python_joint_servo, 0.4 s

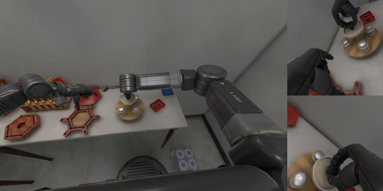R joints 81 13 -94 98 43 -81 86, 474 49 170, 0 0 -100, 100 8 0, 24, tips 15 27 124, 24 66 125, 6 65 125, -10 42 56, -22 41 51. L joints 81 73 -88 117 83 -47 2, 425 259 203, 0 0 -100, -74 67 0, 72, tips 15 12 123, 16 -106 124, 7 -44 74, -10 -40 66, -22 -39 60. Torso joints 347. Base. Head -6 50. Camera 73 -6 653, 63 -7 -78, -10 -99 0
right.servo_j([1.410, 0.223, -1.632, 1.717, 0.749, -1.421, 1.503])
right.gripper.move(0.024)
right.move_thumb(0.015, 0.027, 0.124)
right.move_index(0.024, 0.066, 0.125)
right.move_middle(0.006, 0.065, 0.125)
right.move_ring(-0.010, 0.042, 0.056)
right.move_little(-0.022, 0.041, 0.051)
left.servo_j([1.414, 1.280, -1.541, 2.038, 1.444, -0.829, 0.035])
left.gripper.move(0.072)
left.move_thumb(0.015, 0.012, 0.123)
left.move_index(0.016, -0.106, 0.124)
left.move_middle(0.007, -0.044, 0.074)
left.move_ring(-0.010, -0.040, 0.066)
left.move_little(-0.022, -0.039, 0.060)
torso.move(0.347)
base.move(0.000, 0.000, 0.000)
head.move(-0.100, 0.876)

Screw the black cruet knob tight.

right.servo_j([1.369, -0.049, -1.579, 1.390, 0.829, -1.913, 2.141])
right.gripper.move(0.009)
right.move_thumb(0.017, 0.040, 0.121)
right.move_index(0.023, 0.061, 0.124)
right.move_middle(0.006, 0.059, 0.122)
right.move_ring(-0.011, 0.042, 0.056)
right.move_little(-0.022, 0.042, 0.051)
left.servo_j([1.413, 1.279, -1.542, 2.036, 1.443, -0.828, 0.036])
left.move_thumb(0.016, 0.012, 0.124)
left.move_middle(0.007, -0.044, 0.075)
left.move_little(-0.021, -0.039, 0.060)
head.move(-0.099, 0.874)
